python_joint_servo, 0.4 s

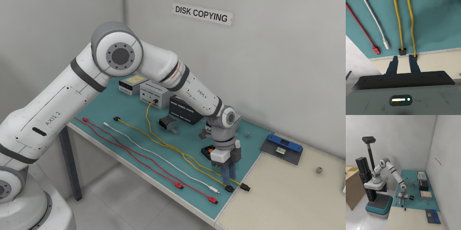R joints 25 41 91 -28 41 82, 596 -331 48, 1 -35 -94, 100 5 0, 30. Torso joints 409. Base. Camera 44 -546 637, 63 56 -54, 70 -72 7
arm.servo_j([0.443, 0.712, 1.596, -0.488, 0.724, 1.429])
arm.gripper.move(0.030)
torso.move(0.409)
base.move(0.000, 0.000, 0.000)

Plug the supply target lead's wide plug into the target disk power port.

arm.servo_j([0.443, 0.715, 1.602, -0.494, 0.715, 1.434])
